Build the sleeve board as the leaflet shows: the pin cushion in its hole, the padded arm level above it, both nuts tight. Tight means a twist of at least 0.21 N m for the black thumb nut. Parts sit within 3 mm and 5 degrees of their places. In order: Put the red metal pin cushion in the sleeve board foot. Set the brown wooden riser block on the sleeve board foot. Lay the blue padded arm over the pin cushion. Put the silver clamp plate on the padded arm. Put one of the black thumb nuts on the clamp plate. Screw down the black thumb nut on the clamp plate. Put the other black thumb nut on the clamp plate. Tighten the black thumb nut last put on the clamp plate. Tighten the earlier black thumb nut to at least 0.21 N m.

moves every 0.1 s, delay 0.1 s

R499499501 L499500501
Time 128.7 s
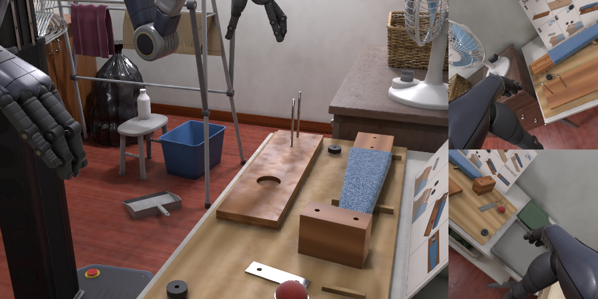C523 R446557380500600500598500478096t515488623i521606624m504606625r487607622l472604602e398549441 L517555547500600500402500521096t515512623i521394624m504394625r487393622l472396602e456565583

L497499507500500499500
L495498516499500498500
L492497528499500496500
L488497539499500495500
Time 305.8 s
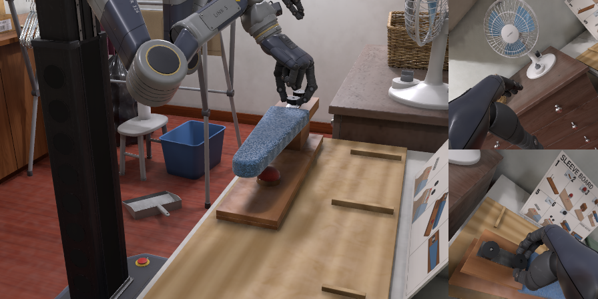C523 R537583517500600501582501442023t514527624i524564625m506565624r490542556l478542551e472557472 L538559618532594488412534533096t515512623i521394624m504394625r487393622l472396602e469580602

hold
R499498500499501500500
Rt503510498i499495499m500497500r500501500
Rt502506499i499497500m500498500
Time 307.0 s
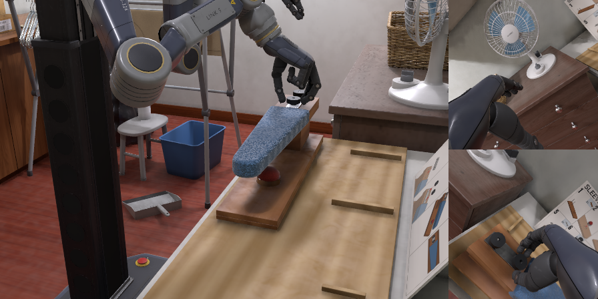C523 R537583517500600499600500507031t513523625i524569625m506569624r490541557l478541551e461553457 L538559618532594488412534533096t515512623i521394624m504394625r487393622l472396602e469580602

R499500500501450500500l501499505
R500499499501452500500t501500500
R500499499501453500500r500500502l500499503
R500499499501452500500r500500502l500500502
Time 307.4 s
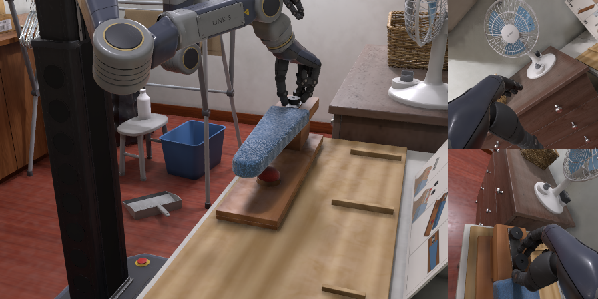C523 R537583517500600499575501566030t516525624i524570625m506570625r490540563l479539556e461544450 L538559618532594488412534533096t515512623i521394624m504394625r487393622l472396602e468580602

R499500500501450500500r500500502l500500502
R499501501501447501500
R500500500500445501500t498498500
R500500500500444500500e546479529
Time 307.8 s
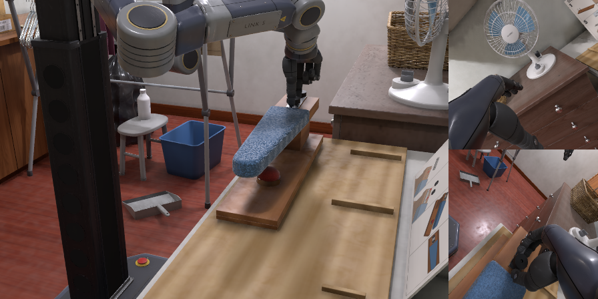C523 R537583517500600499510501599031t516524624i524570625m506570625r490540565l478539559e472538453 L538559618532594488412534533096t515512623i521394624m504394625r487393622l472396602e468580602

R499500501501444501500t498498500
R499500501500444501500t498499500
R498499501500457501500t499500500e531482533
R498498501500479501500t501501500
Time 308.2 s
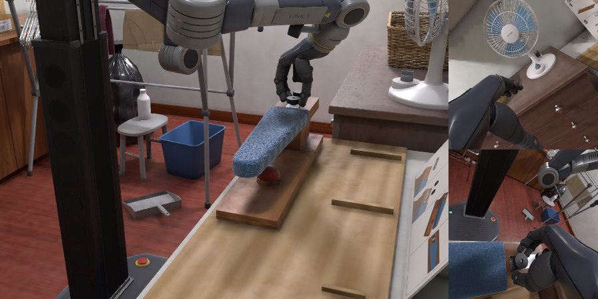C523 R538583517500600501427500568032t514522624i524570625m506570625r490540565l478539559e493528470 L538559618532594488412534533096t515512623i521394624m504394625r487393622l472396602e468580602

Rr500500501
Rl501500501
hold
R499500500
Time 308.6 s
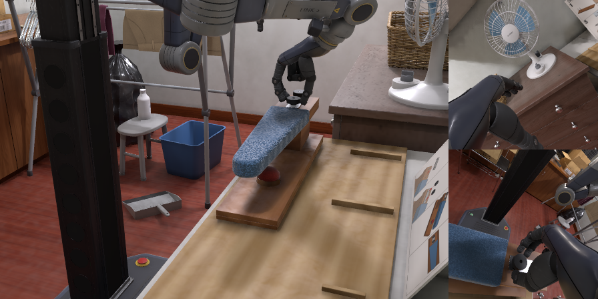C523 R537583517500600501420499561032t515523624i524570625m506570625r490540566l479539559e494527471 L538559618532594488412534533096t515512623i521394624m504394625r487393622l472396602e469580602

hold
R499501501
hold
hold
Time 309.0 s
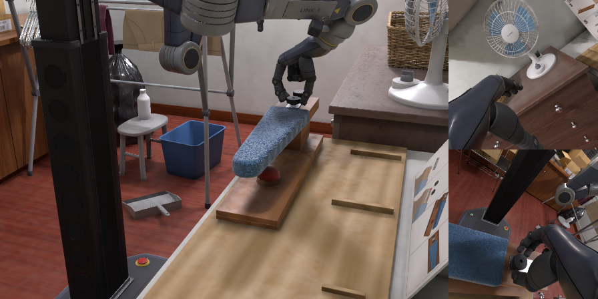C523 R538583517499600500421499561032t515523624i524570625m506570625r490540566l479539560e494527472 L538559618532594488412534533096t515512623i521394624m504394625r487393622l472396602e469580602

hold
Rt500505500i500495500m501496501
R498498499
Rt500505500i500495500m500496500
R499499500500501499500t500499500i500495500m500494500
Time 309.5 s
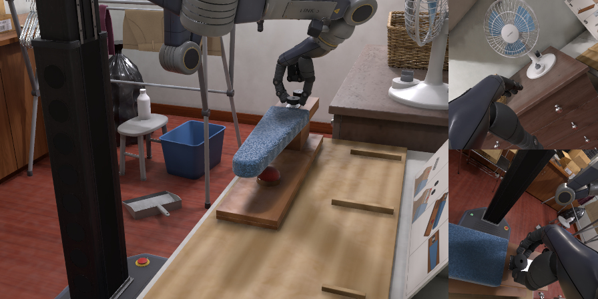C523 R537583517499600500421499561025t515526625i524566625m507567626r490540566l479539560e494527471 L538559618532594488412534533096t515512623i521394624m504394625r487393622l472396602e469580602

Rt500501500i500499500m500499500
R499499500500504500500t501506499i499498499m500498499r500500499l500500499
R499500499500523500500t501512497i499496498m500497498r500500497l500500497
R499500500500544500500t501513496i499494498m499495497e471516468
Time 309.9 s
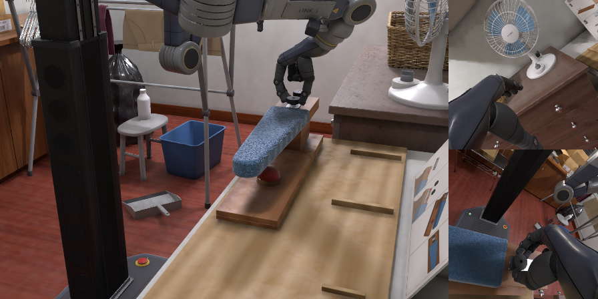C523 R538583518500600500425500566024t515526625i524565625m507565625r490540566l479539559e493528471 L538559618532594488412534533096t515512623i521394624m504394625r487393622l472396602e469580602

R498500499500554500500t502512497r500500497l501500497
R498499499500555500500m500495498r500500497l501501498
R498499500500555499500m500495499r500500497l501501498e456519472
R498499500500555499500i499493499r500500497l500500498
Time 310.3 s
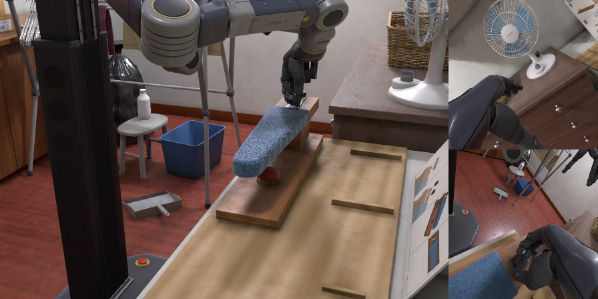C523 R538583517500600499505501600022t514528624i524565625m506565625r490540561l479540555e474538454 L538559618532594488412534533096t515512623i521394624m504394625r487393622l472396602e469580602

R498499501501553499500
R498500501500550500500r500501497l500500498e470522497
R498500501500548500500
R499500501499548500500
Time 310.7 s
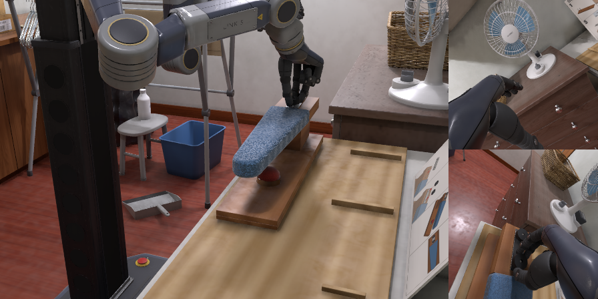C523 R537583517499600500566500575022t514528624i524565626m506565625r490540559l479540553e462544450 L538559618532594488412534533096t515512623i521394624m504394625r487393622l472396602e469580602

R499499501499549500500i499494498r500501498l500501498
R499499501499551499500
R499499501499553499500
R499499501499554500500r499501499l500501499e526516535
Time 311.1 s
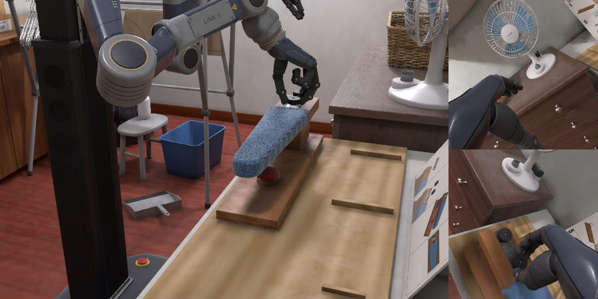C523 R537583517500600501600500500022t514528624i524565625m506565625r490541557l478541551e461555460 L538559618532594488412534533096t515512623i521394624m504394625r487393622l472396602e468580602

R499499500499555500500e536505535
R500499500499556500500e540499538
R499498500498548500500
R499498501498526500500
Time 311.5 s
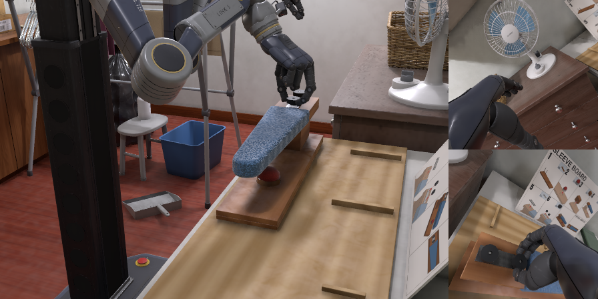C523 R537583517500600501576501435022t514527624i524564625m506564625r490542556l478542551e472557471 L538559618532594488412534533096t515512623i521394624m504394625r487393622l472396602e469580602

hold
R499498500499501500500
hold
Rt504512497r500501500
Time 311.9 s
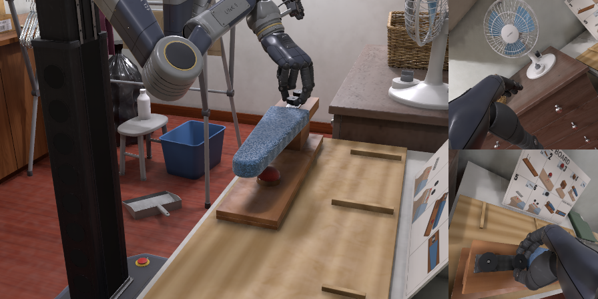C523 R537583517501600500566500425022t514527624i524565625m506564625r490542556l478542551e476557477 L538559618532594488412534533096t515512623i521394624m504394625r487393622l472396602e468580602

hold
Rt503510498m500496499
Rt501504499i500498499m500498499
R499499500500498500500t500499500i500501500m500501500r500499500
R499499500500481500500t500498500i500502500m500502500
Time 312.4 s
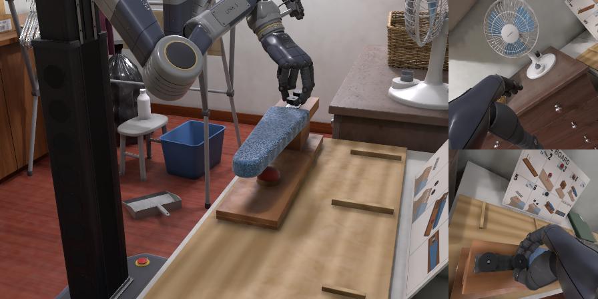C523 R537583517500600500566500425023t514527624i524565625m506565625r490543556l478542551e477557477 L538559618532594488412534533096t515512623i521394624m504394625r487393622l472396602e468580602

R499499500500459501500t500497500i500503500m500503500e477497466
R498500499500447501500t500497500i500504500m500504500
R498500499500445500500e467490459
R498500500500445500500r500499502l500500502
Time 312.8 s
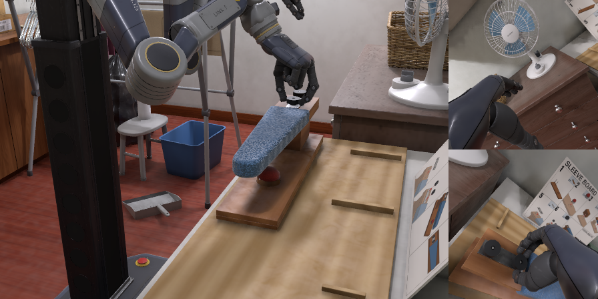C523 R538583517499600500594501467029t514524624i524568625m506568625r490542556l478542550e468556466 L538559618532594488412534533096t515512623i521394624m504394625r487393622l472396602e469580602

R498500500501446500500t501500500i500501500m500501500r500499506l500499503
R499500500501449500500r500499505l501498506e490475473
R499500500501452500500l500499503
R500499499501453500500r500500502l501498503
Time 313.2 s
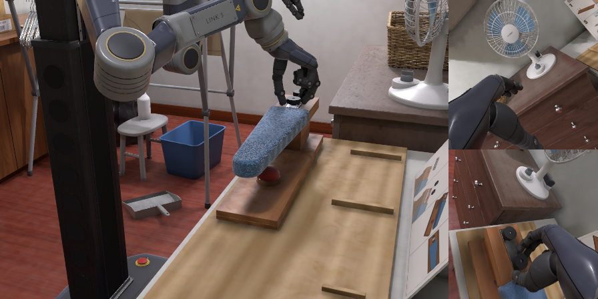C523 R537583517500600499585501552032t515523624i524570625m506570626r490541561l478540555e460545450 L538559618532594488412534533096t515512623i521394624m504394625r487393622l472396602e469580602

R500499499501454500500r500500502l501499503
R500499499501453500500r500500502
R500500499500450501500r500500502l500500502
R500500500500446501500t499496501r500500502
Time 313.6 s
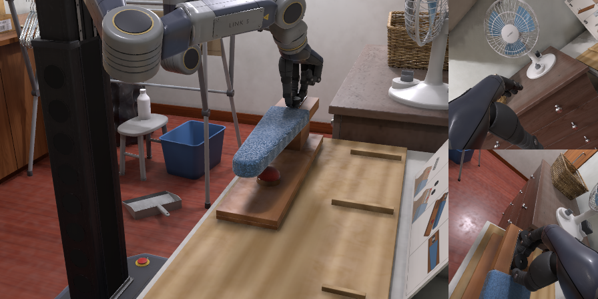C523 R537583517500600500540500592029t516526624i524570625m506570626r490541563l479539558e466540450 L538559618532594488412534533096t515512623i521394624m504394625r487393622l472396602e469580602

R499500500500444501500t498495501
R499500500501444501500t497494501e545479532
R499500500500444501500
R499499501500444500500t500498500
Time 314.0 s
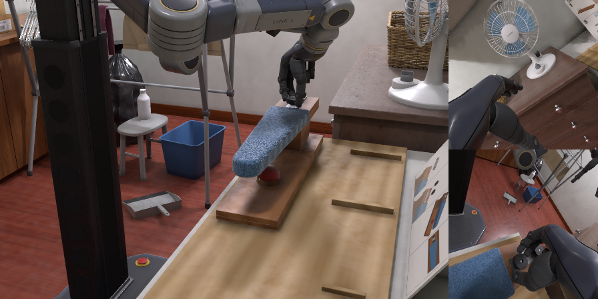C523 R537583517500600500461500592032t514523625i524570625m506570626r490540565l478539559e483533460 L538559618532594488412534533096t515512623i521394624m504394625r487393622l472396602e469580602

R498498501500444501500t501501500e535478543
R498498501499447501500r500500501l500500501
R499498501499466500500t501502500
R499499500500487500500
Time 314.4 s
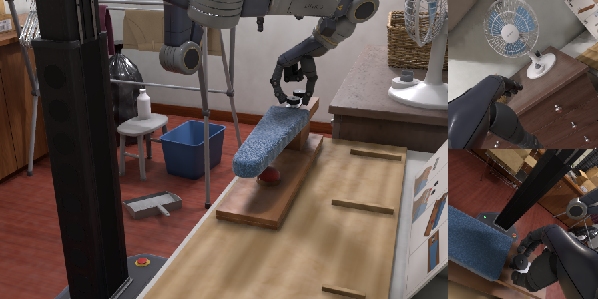C523 R537583517500600500406500534033t515522625i524570625m506570626r490540565l478539559e498524477 L538559618532594488412534533096t515512623i521394624m504394625r487393622l472396602e469580602

hold
hold
hold
hold
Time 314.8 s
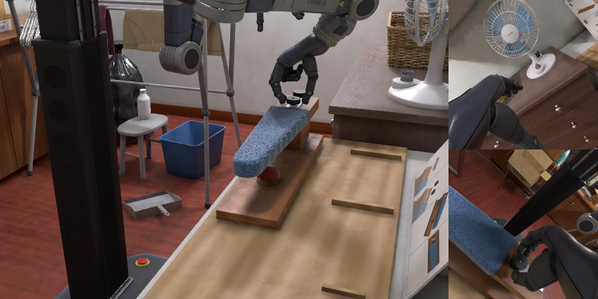C523 R538583517500600501403500523032t515523625i524570625m506570626r490540566l478539560e499524480 L538559618532594488412534533096t515512623i521394624m504394625r487393622l472396602e469580602

Rt500506500i500495500m500495500
R498499501
Rt500506500i500495500m500494500
R498500500500501500500t500501500i500495500m500494500
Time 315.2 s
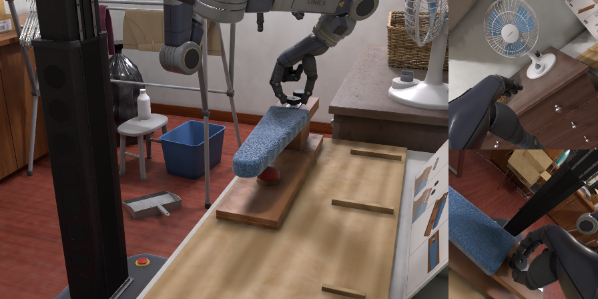C523 R538583517500600500403500523025t515526625i524567625m506567626r490540566l478539560e499524480 L538559618532594488412534533096t515512623i521394624m504394625r487393622l472396602e469580602

Rt500501499i500497500m500499499
R499500500500505500500t500507498i499499499m500498498l501500499
R499500500500524500500t501513497i499498499m500497498r500500497l501500498
R499500499500544500500t501516496i499496498m500494498l501500497e481512469
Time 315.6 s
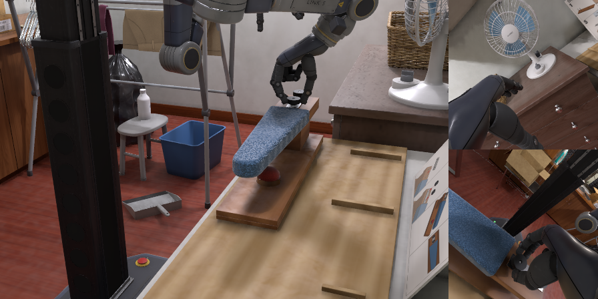C523 R537583518500600500405500531024t515526625i524565625m506565625r490540566l479539559e497525477 L538559618532594488412534533096t515512623i521394624m504394625r487393622l472396602e469580602

R498500499500553500500t501514497i499495499r500500497
R498500500500555499500r500500497l501500497e465519459
R498499500500555499500r500500497
R498500500500555500500t502513497r500500497l501500498e457520466
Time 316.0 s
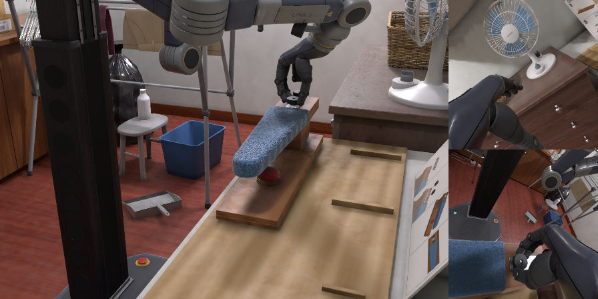C523 R538583517500600500446500584022t514528625i524565625m506565625r490540562l479539556e487531464 L538559618532594488412534533096t515512623i521394624m504394625r487393622l472396602e469580602

R499500500500556500500r500500497l500500498
R498500500500555499500
R498500501500553499500r500501497l500501498
R498500501500551499500e467531502
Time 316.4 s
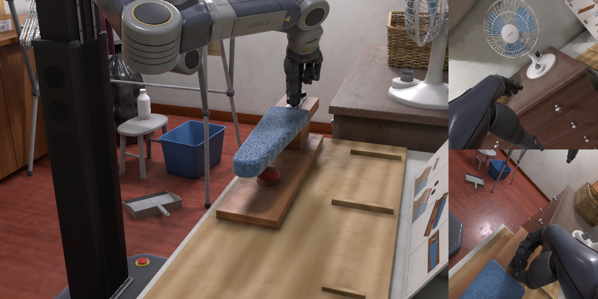C523 R537583517500600499535501594022t514528625i524565625m506565625r490540559l479539553e466540450 L538559618532594488412534533096t515512623i521394624m504394625r487393622l472396602e469580602

R498500501500550499500e474537513
R499500501500551500500t503512497r499501499l500501499
R499499501500552500500
R499499501499554500500
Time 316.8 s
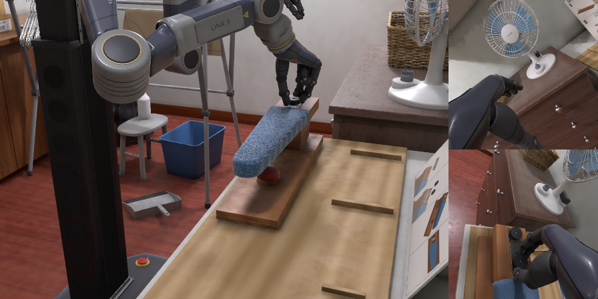C523 R537583517500600501585500552022t514528625i524565625m506566626r490541557l479540552e458551454 L538559618532594488412534533096t515512623i521394624m504394625r487393622l472396602e469580602

R499499501499555500500t503512497m500493497r500501499l500501499
R499499501499556500500
R499499500498556500500e537501534
R499499500498555500500
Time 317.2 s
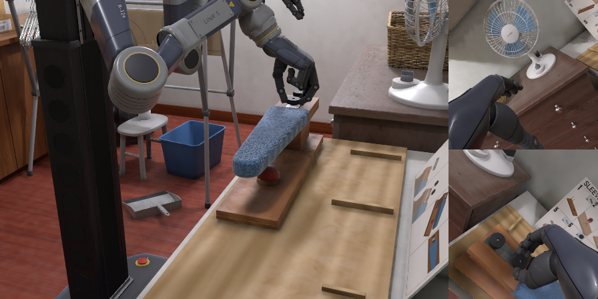C523 R537583517500600502597501474022t515528625i524565625m506565625r490542556l478542551e464560467 L538559618532594488412534533096t515512623i521394624m504394625r487393622l472396602e469580602

R499498501498541500500e530496530
R498498501498520500500
hold
hold
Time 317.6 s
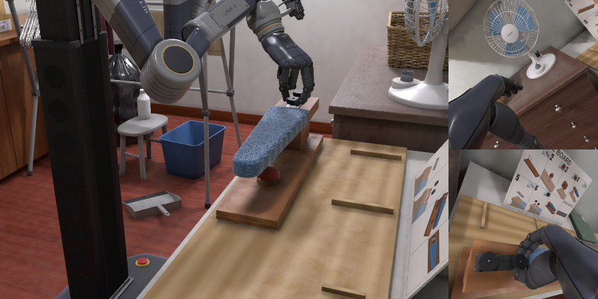C523 R537583517500600500566500425022t515528625i524565625m506566625r490542556l478542551e475559478 L538559618532594488412534533096t515512623i521394624m504394625r487393622l472396602e469580602

hold
hold
R499499500500499500500t502509498i499496499m500495499
R499499500500495500500t501502500i500499500m500499500
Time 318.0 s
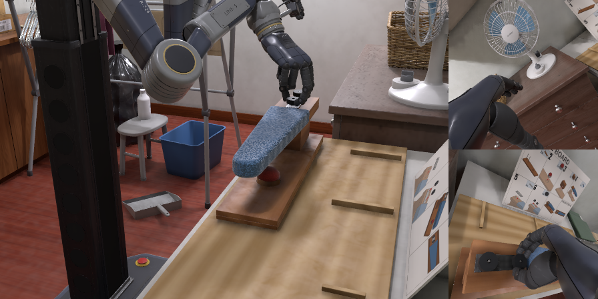C523 R537583517500600500566500425022t515528625i524565626m506566625r490542556l478542551e476559479 L538559618532594488412534533096t515512623i521394624m504394625r487393622l472396602e469580602

R499499500500477500500t500499500i500501500m500501500
R499500500500456500500t500498500i500502500m500502500e474498466
R499500499500446500500t499497500i500504500m500504500
R498500499500445500500t499496500i500504500m500504500e468491461
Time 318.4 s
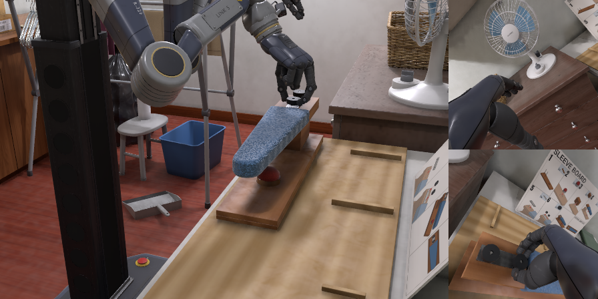C523 R537583518500600500588500452026t516526625i524566626m506567626r490542556l478542551e470558471 L538559618532594488412534533096t515512623i521394624m504394625r487393622l472396602e469580602

R498499500500446500500i500503500r500500501l500500501
R499499500501447500500m500501500r500500503l500498504
R499500500501448501500t500500499r500499504l500499503
R499500499501450500500r500498507l501498505
